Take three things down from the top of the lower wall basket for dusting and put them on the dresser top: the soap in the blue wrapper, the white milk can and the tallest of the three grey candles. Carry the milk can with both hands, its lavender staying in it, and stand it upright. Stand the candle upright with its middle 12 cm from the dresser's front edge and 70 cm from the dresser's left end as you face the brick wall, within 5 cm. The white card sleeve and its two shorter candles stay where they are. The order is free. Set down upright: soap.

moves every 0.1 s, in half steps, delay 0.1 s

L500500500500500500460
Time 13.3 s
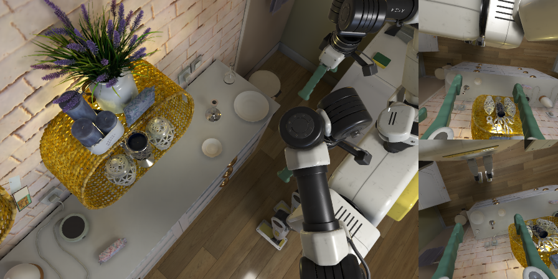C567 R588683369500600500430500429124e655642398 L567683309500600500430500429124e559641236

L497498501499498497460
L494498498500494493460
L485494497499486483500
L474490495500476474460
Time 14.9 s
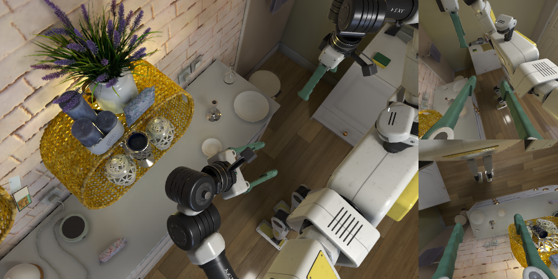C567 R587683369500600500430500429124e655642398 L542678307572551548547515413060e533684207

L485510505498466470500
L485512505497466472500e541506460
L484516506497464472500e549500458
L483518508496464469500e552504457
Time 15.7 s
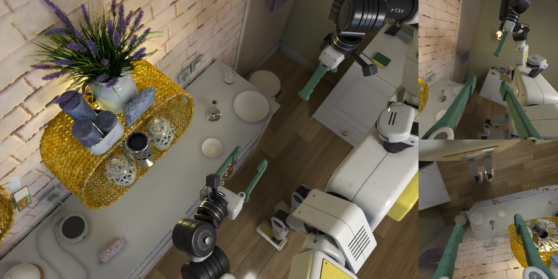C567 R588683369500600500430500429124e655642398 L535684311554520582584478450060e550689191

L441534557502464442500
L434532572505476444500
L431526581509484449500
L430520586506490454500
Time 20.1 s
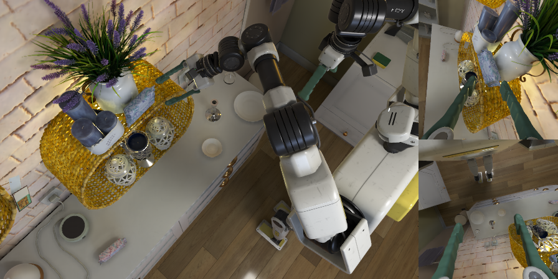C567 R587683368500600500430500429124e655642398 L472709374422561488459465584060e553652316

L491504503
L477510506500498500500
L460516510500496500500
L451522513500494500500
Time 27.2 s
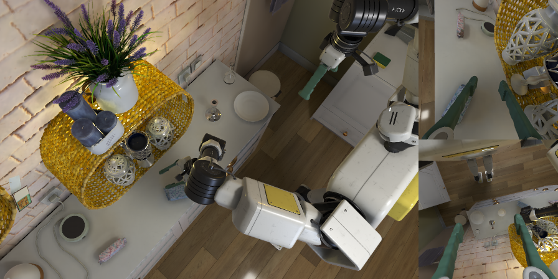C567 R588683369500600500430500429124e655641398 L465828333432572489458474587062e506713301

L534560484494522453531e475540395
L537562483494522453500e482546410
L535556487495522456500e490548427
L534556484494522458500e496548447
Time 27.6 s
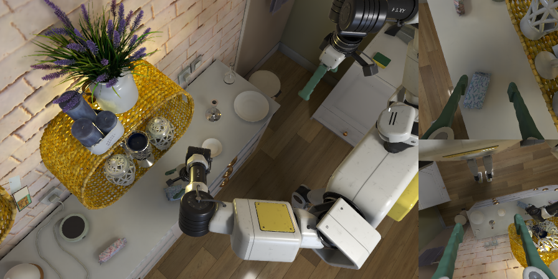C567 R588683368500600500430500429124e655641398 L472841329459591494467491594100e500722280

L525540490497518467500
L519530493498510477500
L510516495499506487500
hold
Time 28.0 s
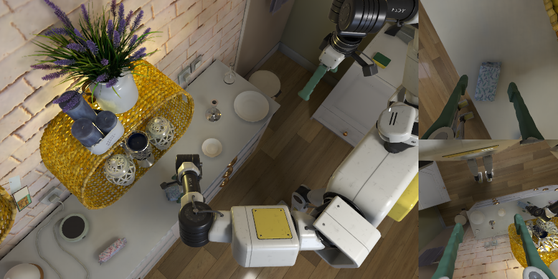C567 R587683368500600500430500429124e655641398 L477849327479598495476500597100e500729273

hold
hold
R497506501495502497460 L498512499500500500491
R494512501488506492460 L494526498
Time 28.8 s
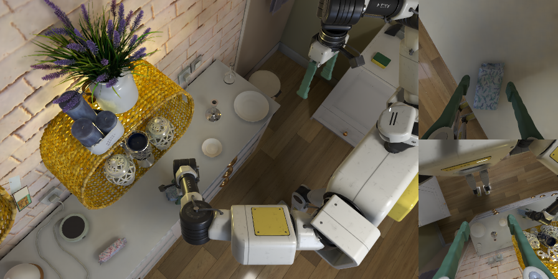C567 R586689368513596474420494440084e650650411 L475862326480598495479501598091e501737276

R489548502443528470500 L493534500
R486548503443530470500 L496524499502500501460
R483554504442532472500 L498514499502500501460
R478558505444532473500 L498504499500500500462
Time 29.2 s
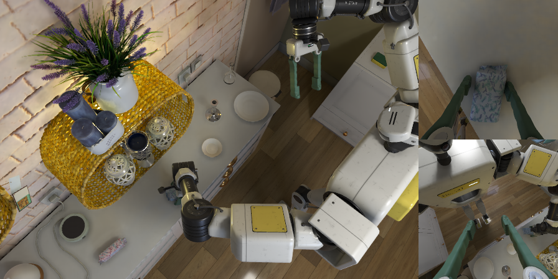C567 R583700369522571433407494463060e647668432 L474868326480598496479500598071e501741277

R472564506444534476500
R466570509443536477500
R460574510445540478500
R456576509446540477500e516576553 L500498500
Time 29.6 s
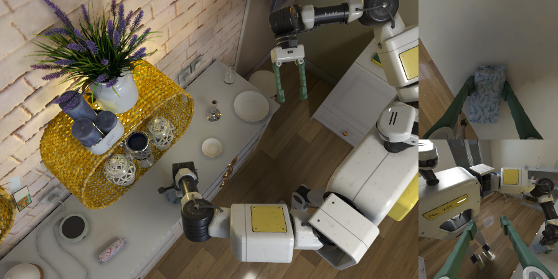C567 R576715371510533406400502491060e649684445 L474868326480598495479500598066e501741277

R455572507450542475500e521586549 L500488500
R453572506451542473500e525598550 L502476501e495480497
R453568503452542471500e530608546 L504454505500498500500e494466494
R455564499453542469500e528604535 L507432514501496498500e495460492
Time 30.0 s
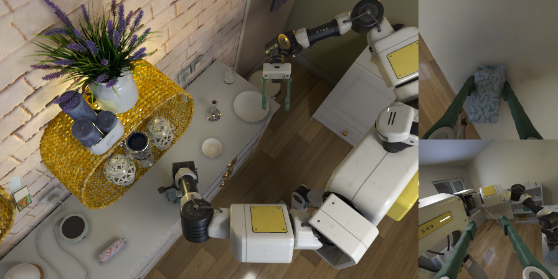C567 R567729372486500401403521514060e652700453 L474864326480598496479500598066e501739277

R453568498455544466500e521596523 L522428524501488496500e496462502
R451568499455544466500e522598517 L530422541503480495500e499462516
R451574502458546466500e524604511 L537418553502476494500e500462529
R451580502461548465500 L541416558503474492500e502462537
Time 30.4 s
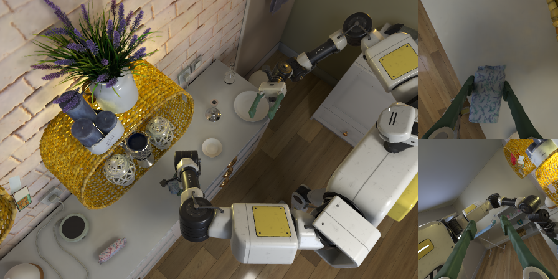C567 R555747372448475418424556531060e658729459 L480845335483598496466498594066e500728278

R450588503465550465500 L545416560503472492500
R450590503469552463500 L545414560503472492500
R453596503470554462500e491588473 L545416560503474492500e509454544
R453598503473554461500e480590461 L542416561503474492500e515430550
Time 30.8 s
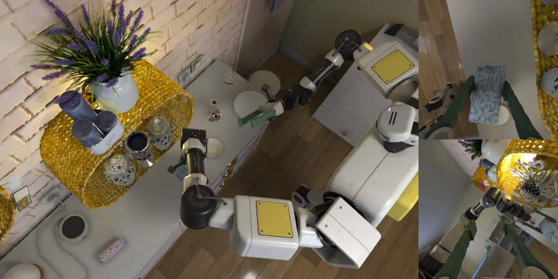C567 R544767373415478451457582537060e658749456 L489827348489599495447498585066e501719287

R456596502470552462500e471594450 L542416561504472491500e521416552
R461592501467550462500e467594438 L543418559503472492500e523426546
R465584499468548465500e465588429 L538426551504476493500e520448535
R466572497473542468500e464576427 L530438541503480495500e519458526
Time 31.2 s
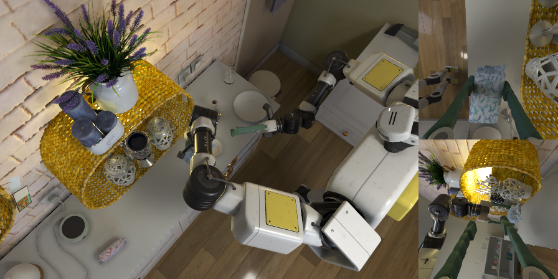C567 R536788373401498489495597525060e652769443 L498809361495600497431499573066e506704297

R463556498478532476500e465554439 L520458527503486495500e515468521
R460536500484522485500 L512474518502492497500e510474514
R463518502494512491500 L506488509
R470504502
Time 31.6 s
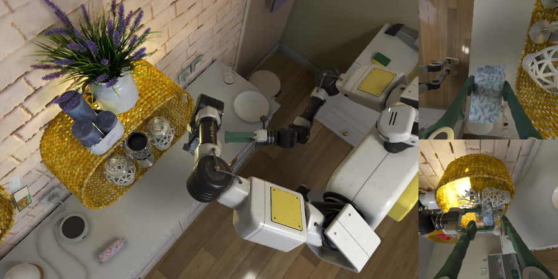C567 R529797373401510505511599513060e647777434 L501803365497600497426500567066e508699299

R484502502
R494498501
hold
hold
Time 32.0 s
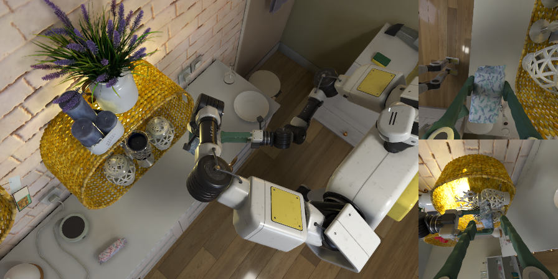C567 R526798373401511506512598513060e645777432 L501803365497600498426500568066e508699299

R493500500
R483500501
R467500500
R455502499
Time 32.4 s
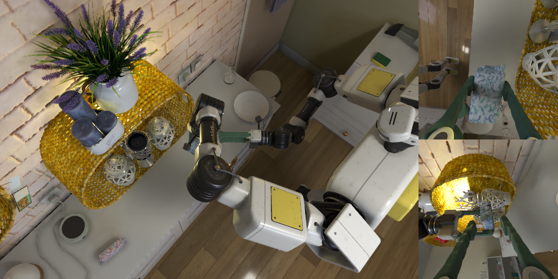C567 R522798373401511506512598513060e643776431 L501803365497600498426500568066e508699299

R448504500
R450502501497498501500
R456502502e478490486
R465502503500500500500
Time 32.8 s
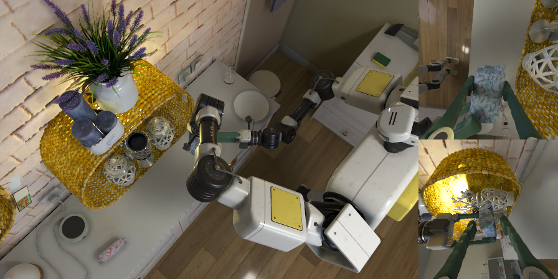C567 R511798373401510505511599512060e638775427 L501803365497600498426500568066e508699299

R475504503
R483504501
R491500499
hold
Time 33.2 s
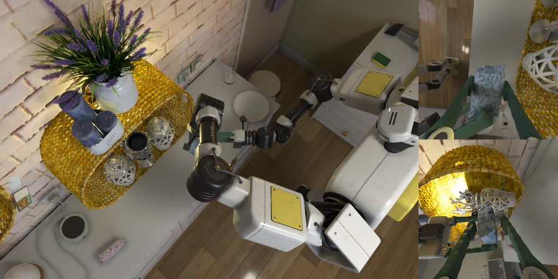C567 R507799374401511505511599513060e636775425 L501803365497600498426500568066e508699300

hold
R500500500500500500460
R500500500500500500460
R500500500500500500460
hold
R500500500500500500460
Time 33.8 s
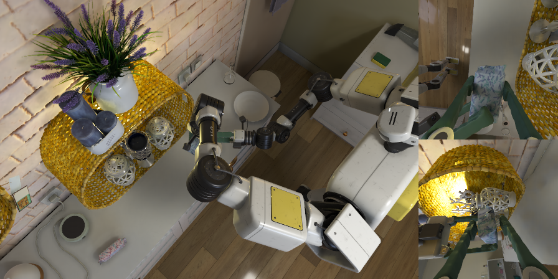C567 R507799374401511505511599513051e636775425 L501803365497600498426500568066e508699299

R500500500500500500462
hold
hold
hold
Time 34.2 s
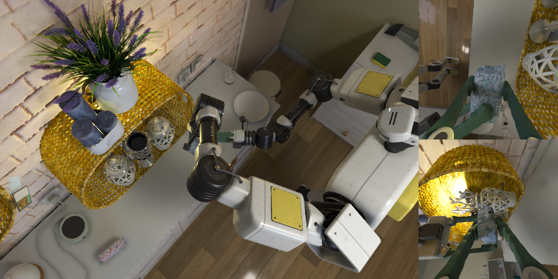C567 R507799374401511505511599513035e636775425 L501803365497600498426500568066e508699300

hold
hold
hold
L500500500500500500539
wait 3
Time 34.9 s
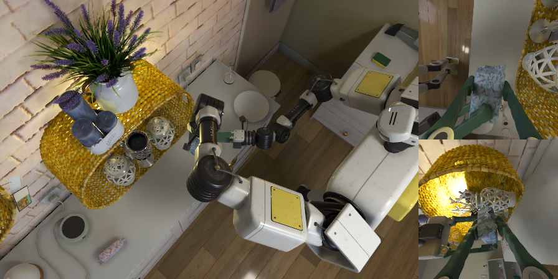C567 R507799374401511505511599513034e636775425 L501803365498600498426500568073e508699300

hold
hold
hold
hold
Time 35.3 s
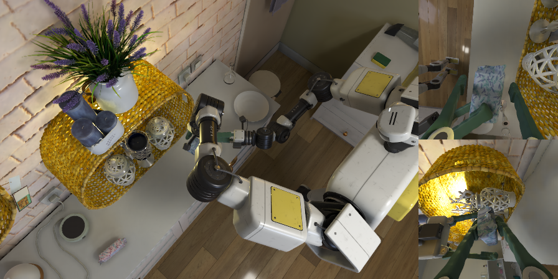C567 R507799374401511505511599513034e636775425 L501803365497600498426500568105e508699300

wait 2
R503504502 L500494500
R504514505498500499500 L502484501
R509534508497502498500 L501464503
R515554514492502497500 L499440502499502502500e516454498
R522568521487506494500 L494422498498506511519e526430500
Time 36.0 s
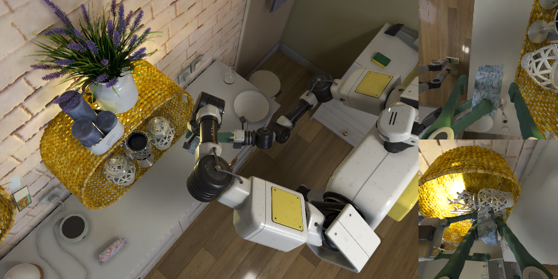C567 R508803375401512506513599512034e637776425 L501799365498600498426500568105e508696299

R532574528478510490500 L483410496499514523500e529422492
R541572536468514484500 L472410491497522534500e532426492
R545558544460516481500 L464414489496528543500e545414493
R546546547454518479500 L459418490496530547500e548418493
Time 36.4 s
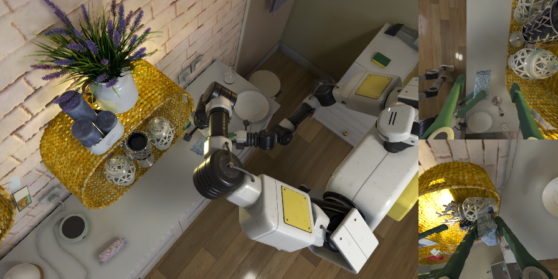C567 R514819381403521510520598494034e645784425 L498781364482598498435489575119e514681298

R550546544453518477500 L460422488496530547500e539436487
R547540545453518477500 L459418490497530548500
R547540545452518478500 L459418490497532548500
R550544544452520478500 L460422488496530547500
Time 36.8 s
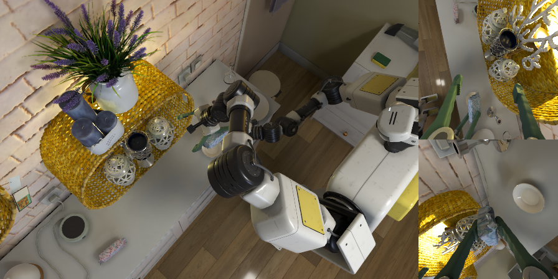C567 R524828391409541512533585458034e657788430 L489762362448585504461472588124e523665294

R548540543455520478500e550518511 L461418491496530547500
R548540543453518477500e542514508 L462418492497530548500
R548542543453518477500e538514503 L462418489497530548500e505484460
R548540543453518477500e531510501 L462416492497530548500e497490453
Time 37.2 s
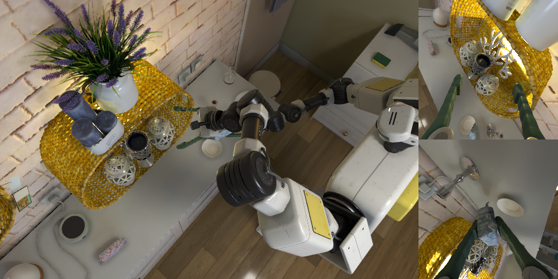C567 R535838401419559507536558427034e669793432 L480745360424562517494467594124e527658288

R548540540453518477500e521506501 L462420492497530548500e494494446
R547542542453518477500e514500504 L463420490497530548500e486506434
R544542538456518479500e508498505 L467420493497530546500e467528412
R534536529466514483500 L471430493498526539500e464540405
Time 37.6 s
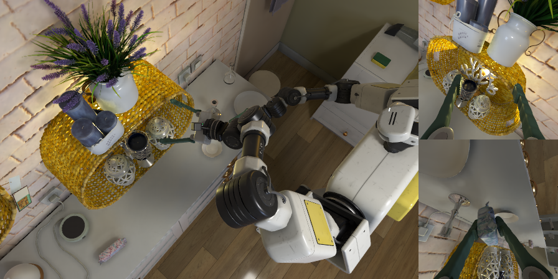C567 R546847411431572494532522408034e674795433 L472727358412533535527473592124e526658275

R519530515480508490500 L478450493500518529500
R508522505491504496500 L483464496500514522500e471548427
R505522503497502498500 L488472500500512519500e466562423
R506522506497502498500 L489472498500512519500e468572417
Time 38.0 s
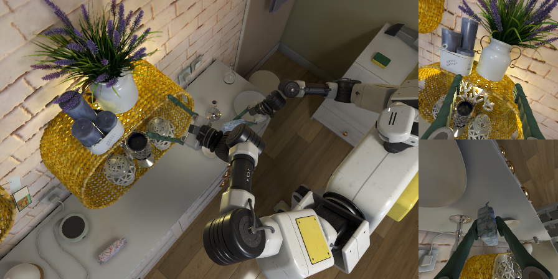C567 R551854415437576485526503403034e675795433 L467715357413514548546483587124e519666257

R504520505496502499500 L488470497501512517500e477572414
R503520502 L486474500499512516500
R503518499 L485474505499512516500
R500516500500500500500 L484468506500512514500
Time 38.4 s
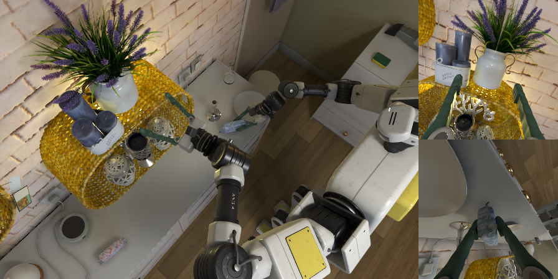C567 R552859416437576484525500403034e676796432 L464709356416503555554491584124e514680240

R500518500 L483470508500512514500
R500516500 L478472512499512516500e491556466
R500516500 L458472528500510514500e483552494
R501518498 L439474546501508510500e476538525
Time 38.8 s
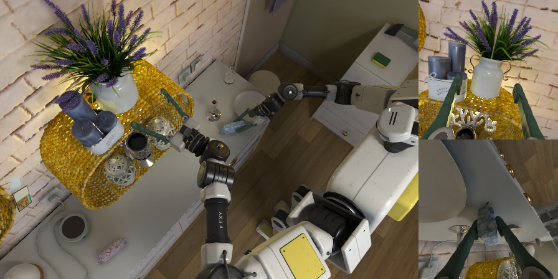C567 R551862416438577484525500403034e675796431 L458702358421494561561498579124e512694231

L430484560e472530546
R503518499 L431490562e474520555
L436492558e482500557
L446492551
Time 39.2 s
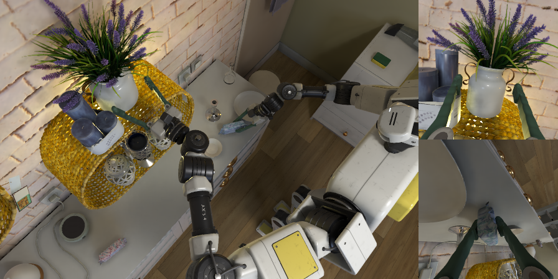C567 R551862416439577484525500403034e674796431 L445698368423491563563500578124e508697239

R501518498 L462494537
L476494525
L489500514
hold
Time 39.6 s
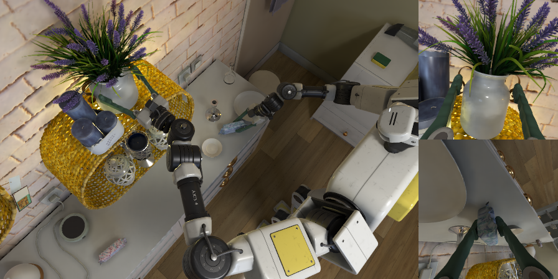C567 R551862416439577484525500403034e674796431 L436697376423491563563500577124e506696248

hold
hold
R503518499 L498500503
hold
L494500506
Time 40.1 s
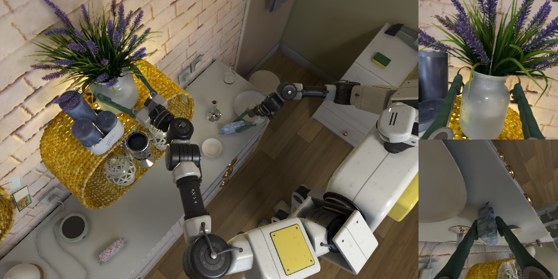C567 R551862416439577484525500403034e674796431 L436697376423491563563500577124e506696249

hold
hold
hold
R503516499501500503510 L490500508
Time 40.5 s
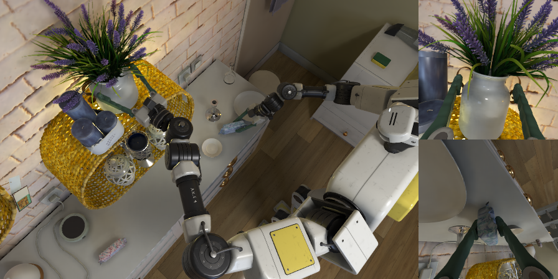C567 R551862416438577484525500403034e674796431 L436697377423491563564500577124e506696249

R503512499501500503508 L482500517500502500500
L476500522
R500506500498500503528 L473498523
L477496521
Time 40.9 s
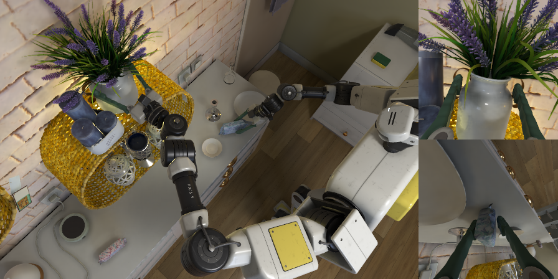C567 R551863416438577484525500403043e675797431 L431696380424491564564500577124e505696252

R503498499 L482498517e498494525
R506490502 L484500514e500494519
R512480503 L488500511500502500468e500494514
R523466505 Le498500506
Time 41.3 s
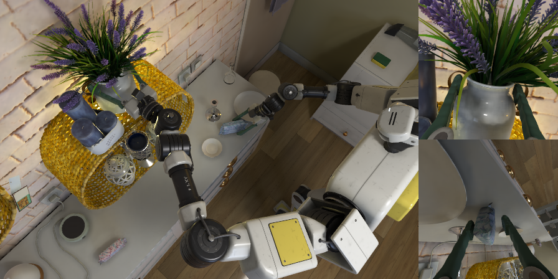C567 R553861416438576484525500403066e677796432 L427695384424491564565500576124e505694258

R532454506502500501500 L499504502
R530440510505498503500
R522438507508494505500
R499432504517488514500
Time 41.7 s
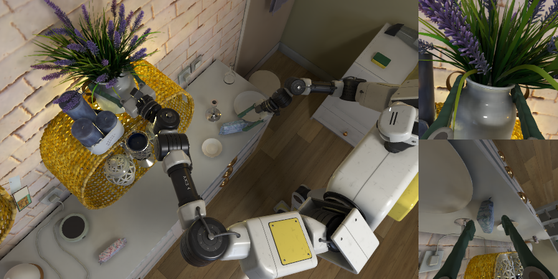C567 R559849418436575486526504404066e683794436 L427696384424491565565500576114e504695258

R478430500527480520500
R464426500536476526500 L503502499498500499500
R460420503541476529464 L504502501498500496500
R458416502544478528500 L509502504498502496500
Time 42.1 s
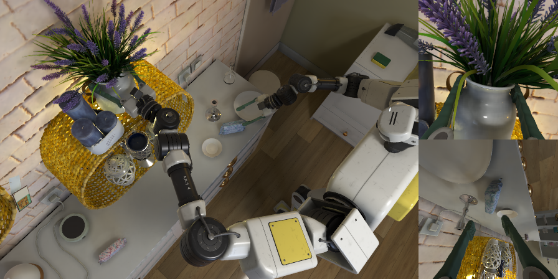C567 R553834418426567491537529412066e685792439 L427696384424492565565500576113e504695258

R457412503545480529500 L517502506499504497500
R457410503545482529500e497488515 L522502507501508498500
R459412504546484528500e493486515 L523502505501508498500
R459410504549486527500 L525502502501508498500
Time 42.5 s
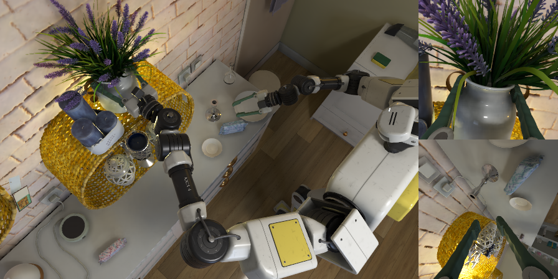C567 R544815419414551500539564434033e684789441 L430696385427493568568501573113e505694257

R458408502549486527500 L529502500503508499500
R461408498550486525500 L533502497503510499500
R460408495551486524500 L533502497501512498500
R461410491552486522500 L533502497501512498500
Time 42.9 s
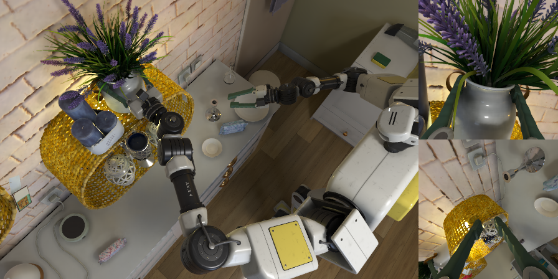C567 R535795419406533506529590467030e681786443 L435696385432493573573501569112e505695253

R460412488551486521500e466474511 L534502498501512498500e504500479
R461412487552488519500e464470512 L536502500501512498500
R462412485553488520500e462470511 L536502500503512499500
R463412480553490520500e460470507 L533502500501512498500
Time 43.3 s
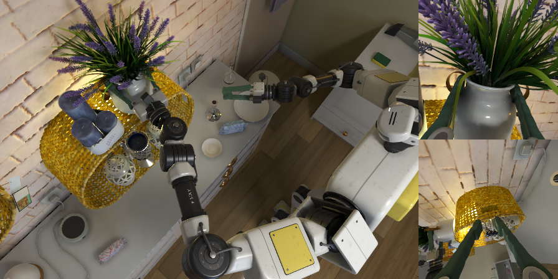C567 R525773416401513505514598513030e671778446 L443696385439493579579501561112e506696247

R461412479552492519500 L532502499501512498500
R459408478553492520500 L532502499501510498500
R460410477552494522500 L529502500501510498500
R462408478552496522500 L528502501501510498500
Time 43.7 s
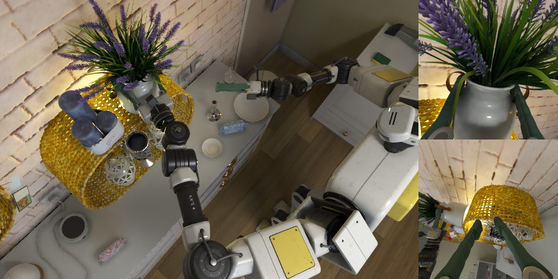C567 R517756411400499502500589546030e663773447 L448696385445493583584501555112e506697245

R461410475552498522500 L523502501501508498500
R461408475551500524500 L521502501501506498500
R461412475551504524500e448454492 L513502502501504498500
R463412476551506524500 L509502501
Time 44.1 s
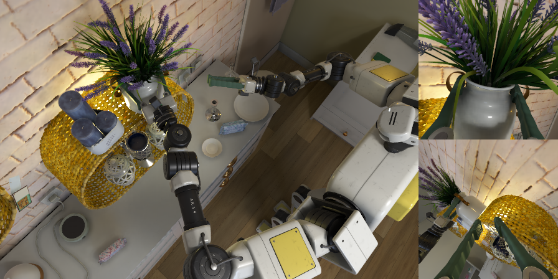C567 R507733405402479497485558580030e650762446 L453696385450493587587501550112e507698242

R465414477551506524500 L509502501502502497500
R469418478551508524500
R471420479550510523500
R470428480542510520500
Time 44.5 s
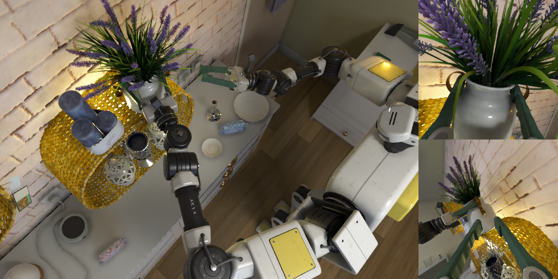C567 R501717401406466492483525595030e642754444 L453696386451493587587501549112e507698242

R463438483534510517500
R449446486523506512500
R438452489513504506500 L503502499
R434462491
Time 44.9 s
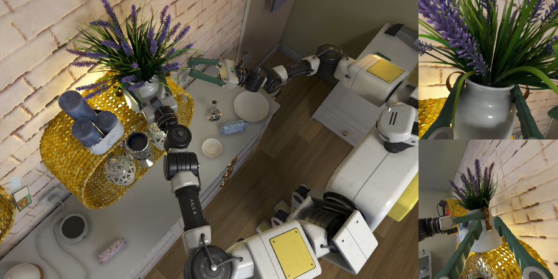C567 R489703397410457489487500599030e629743435 L453696386451493587587501549112e507698242

R442470493
R466484497
hold
hold
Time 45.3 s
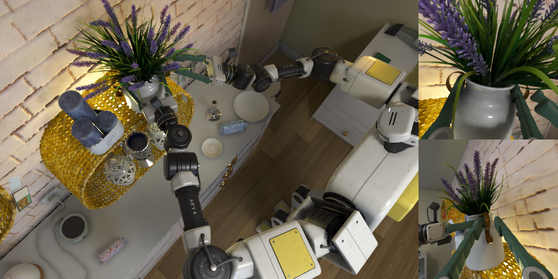C567 R481699396410457489488500599030e622740429 L453696386451493587587501549112e507698242

R502500501 L503502499
hold
R494496498
R488494500
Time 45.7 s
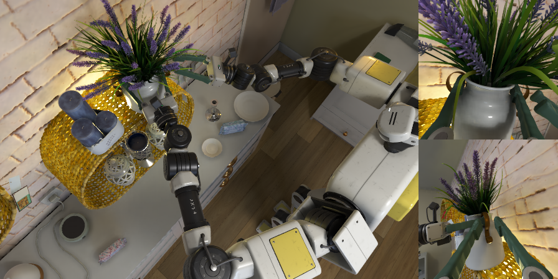C567 R481699396410458489488500599030e622740429 L453696386451493587587501549112e507698242

R481490497
R474488495
R474486495
R476486496
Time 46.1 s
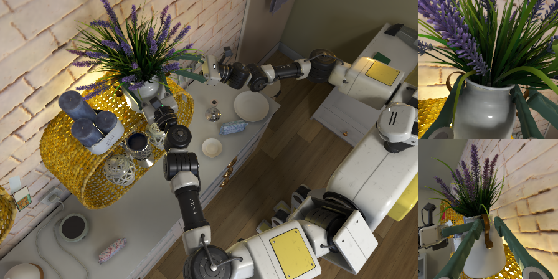C567 R476696395410458489488500599030e619738425 L453696386451493587587501549112e507698242

R479488499
R484492499
hold
R498500499
